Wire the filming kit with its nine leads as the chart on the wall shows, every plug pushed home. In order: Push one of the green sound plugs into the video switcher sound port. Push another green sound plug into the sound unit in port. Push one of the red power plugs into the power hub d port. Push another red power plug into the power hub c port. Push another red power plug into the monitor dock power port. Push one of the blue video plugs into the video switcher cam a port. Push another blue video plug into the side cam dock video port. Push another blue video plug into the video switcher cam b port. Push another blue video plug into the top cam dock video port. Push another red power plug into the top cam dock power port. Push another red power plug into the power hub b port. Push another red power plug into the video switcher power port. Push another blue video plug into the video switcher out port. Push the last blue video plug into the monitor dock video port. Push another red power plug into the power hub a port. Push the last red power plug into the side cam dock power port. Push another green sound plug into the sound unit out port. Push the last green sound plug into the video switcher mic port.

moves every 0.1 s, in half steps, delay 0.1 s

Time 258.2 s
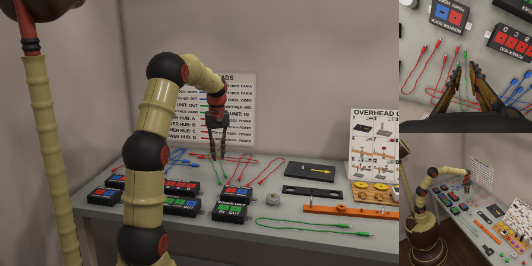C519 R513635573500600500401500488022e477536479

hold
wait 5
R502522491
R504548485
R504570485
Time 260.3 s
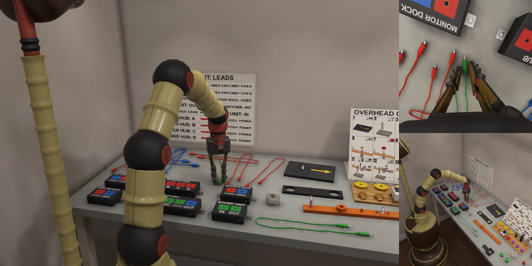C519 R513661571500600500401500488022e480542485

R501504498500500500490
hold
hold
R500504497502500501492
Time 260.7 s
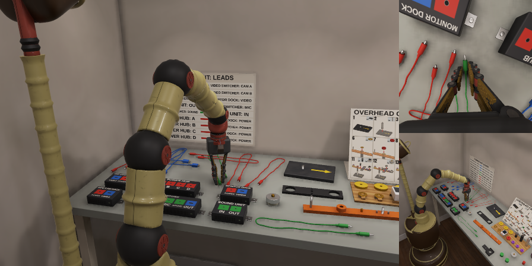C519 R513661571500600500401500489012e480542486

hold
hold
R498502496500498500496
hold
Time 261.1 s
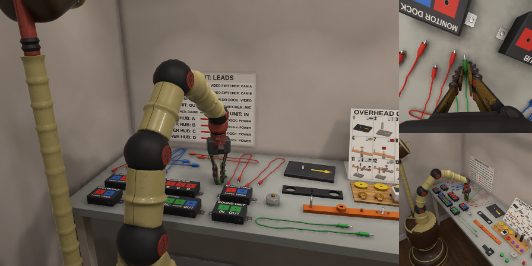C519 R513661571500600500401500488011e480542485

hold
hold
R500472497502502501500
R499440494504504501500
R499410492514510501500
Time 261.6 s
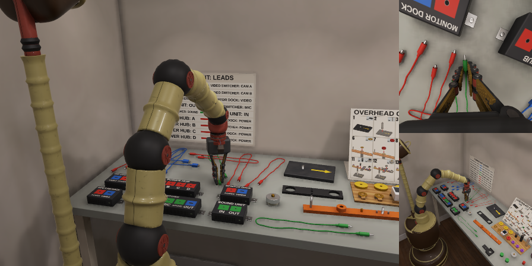C519 R513658571500600501401500489011e479540482

R492404484522516502500
R473420466527522501500
R451448446527522501500
R433472430528522499500
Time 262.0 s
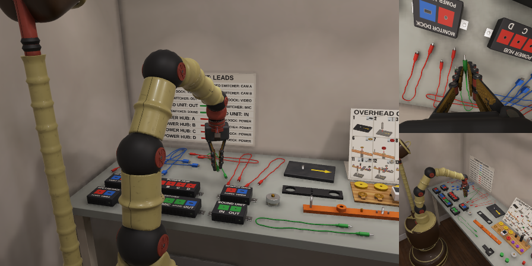C519 R509642566500599517400500501011e471530462

R427484425527520498500
R427490422524520499500
R428494423524520499500
R429494426522518497500
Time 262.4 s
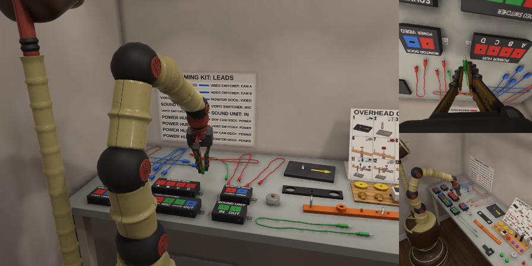C519 R494639551506593536401500517011e459526434

R432498431521516496500
R452508452514512498500
R472520471509506502500
R489516489503502502500
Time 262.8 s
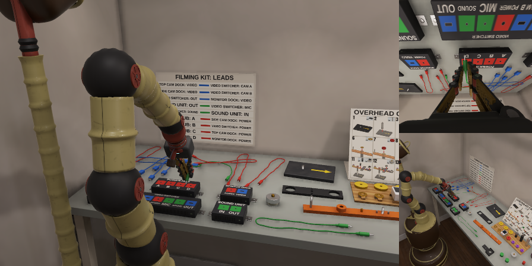C519 R482640539514587548404500527011e456528418

hold
hold
hold
hold
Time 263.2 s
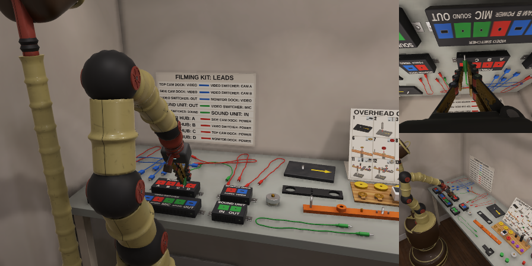C519 R481642538513587548404499527011e456528417

hold
R504498498
hold
hold
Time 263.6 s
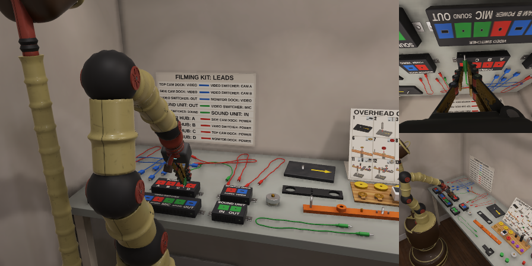C519 R481642538513587548404499527011e456528417

hold
R501522498
R501544498
R502550497
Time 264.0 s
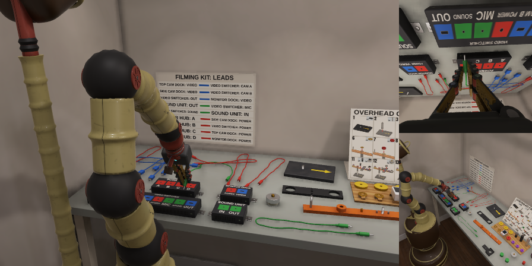C519 R481647538513587548404499528011e456528421

R502536497e505498529
R500518490e502498514
R498502486e498500496
R496490482e496502482
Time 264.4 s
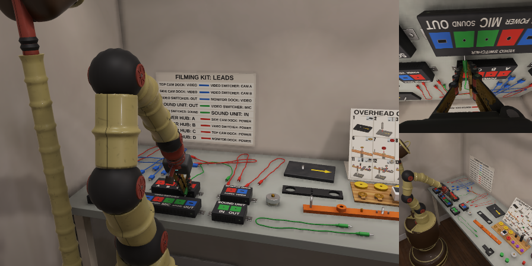C519 R481653537513587548404499528011e457528423

R496484482e495500478
R496482479e495500478
R495484478e496500476
R496486476e495502478
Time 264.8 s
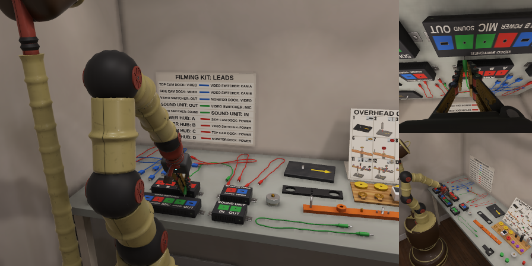C519 R480650535513586549404499527011e456528419

R496488476e496502479
R495490478497502500504e496502479
R495492478497502500490e496500482
R495488483e497500485
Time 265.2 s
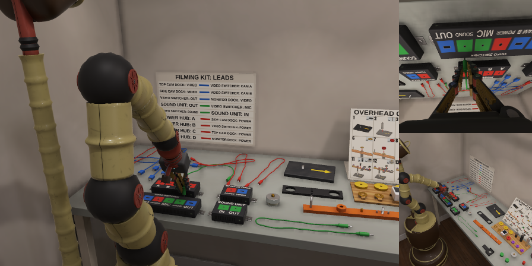C519 R479648531514586549404500528012e455529412

R497480490e498498486
R497476488
R496476482
R496482476
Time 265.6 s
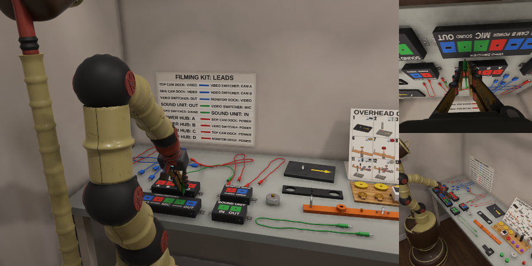C519 R479644529514587548404500528011e454529409

R494488475
R496494482
hold
hold
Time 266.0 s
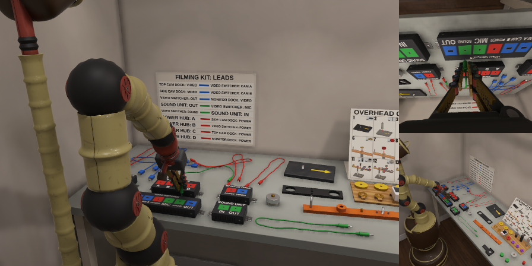C519 R478643525514587548404500528011e454530403

hold
hold
hold
hold
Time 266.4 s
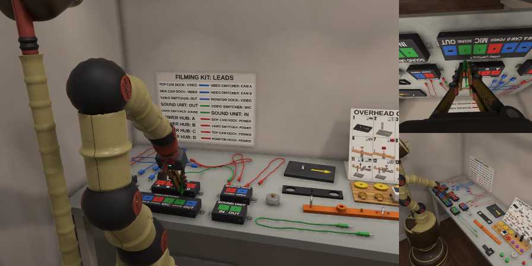C519 R478643525514587548404500528011e454530404

hold
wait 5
R492502478
R487506462e497520455
R490506467e498518463
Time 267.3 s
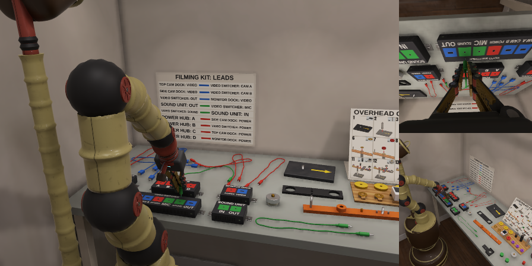C519 R477643523514587548404500528011e454531402

R496506486e500508490
R500506500500500500500
R502508501
R501510498
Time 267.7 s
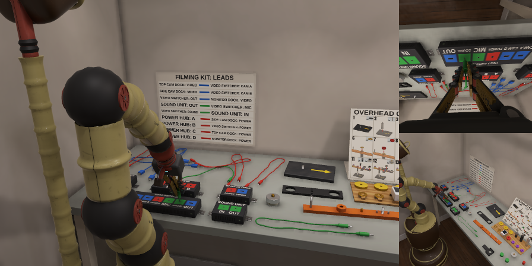C519 R476646520514586548404500528011e454533398

R501514496
R501518496
R498526496
R498524496
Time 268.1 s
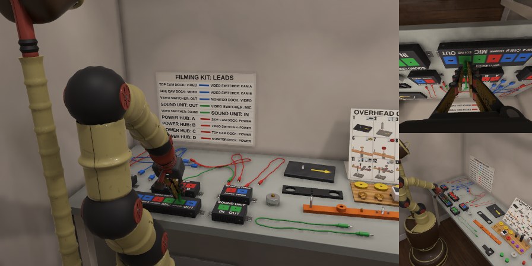C519 R476648520514586549404500528011e454533399

R498524493
R498522493
R497518490
hold
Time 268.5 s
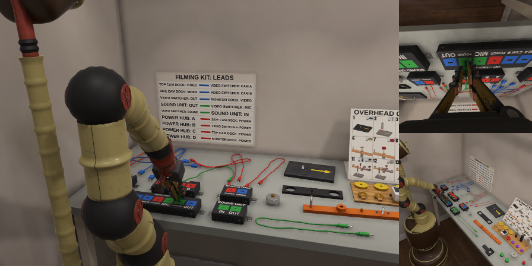C519 R476649520515585550404500528011e454533400

hold
R499508494
R500498497496500502510
R500496497496500502500
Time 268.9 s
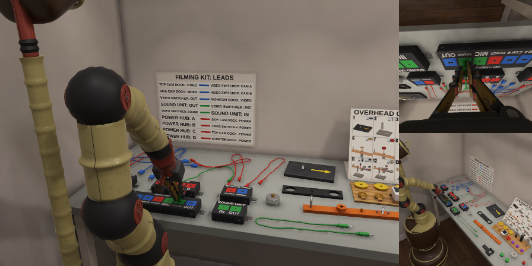C519 R476649520514586549404500528011e454533400

hold
hold
hold
hold
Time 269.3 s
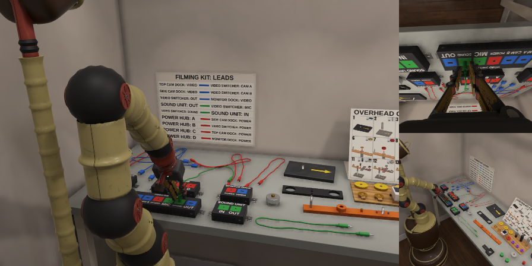C519 R476649520514586548404500528021e454533400

R501496493499500502500
R494486469490500503500
R488474447481500505500
R487456449471500508500
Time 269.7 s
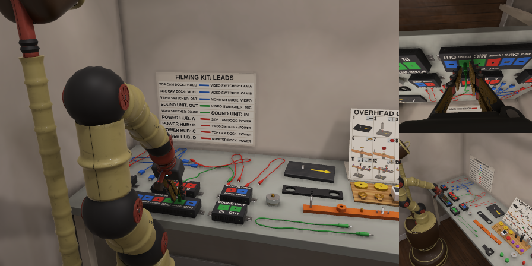C519 R475648516513589544404500528021e453533398

R490442464466500511500
R495434481463500512500
R499432489461500510500
R510432503461500510500
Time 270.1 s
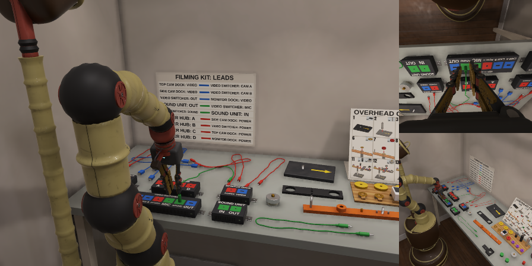C519 R473634509505598519404500528021e453530400

R524436519463502512500
R543456546474504507500
R555478569488504503500
R563494578
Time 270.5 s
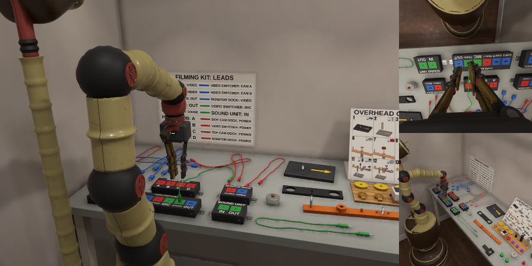C519 R480625518500600501405500530021e456525421

R565498576500502500500
R563498578500504500500
R565498579501504498500
R565498582
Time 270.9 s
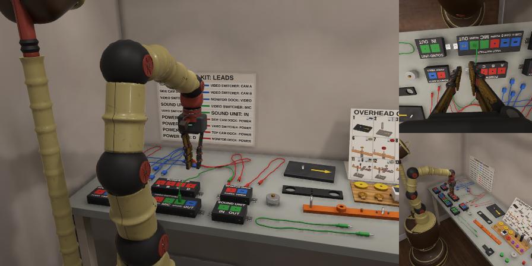C519 R493625535499600499405499532021e462525441

R564498581502502497500
R565498579501504498500
R563498578501504498500
R565498579
